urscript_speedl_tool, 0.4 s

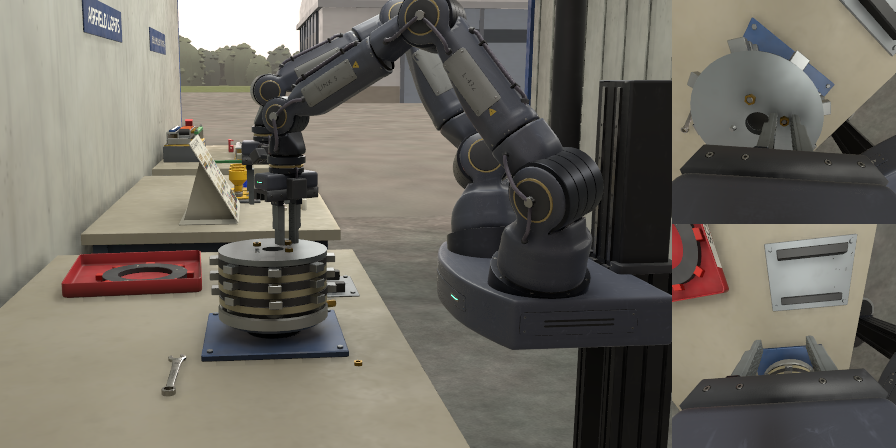R -140 248 1666, 0 100 0, 99 0 10, 62. L -90 288 1449, 0 100 0, 81 0 59, 19. Base. Camera 1289, 0 18 98, 100 0 0

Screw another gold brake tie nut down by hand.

speedl(in_tool([0.000, 0.000, 0.000, 0.00, 0.00, 0.00]), a=5) # right
rq_move(111) # right
speedl(in_tool([0.000, 0.001, 0.000, 0.00, 0.00, -0.01]), a=5) # left
rq_move(237) # left
set_base([0.000, 0.000, 0.000])
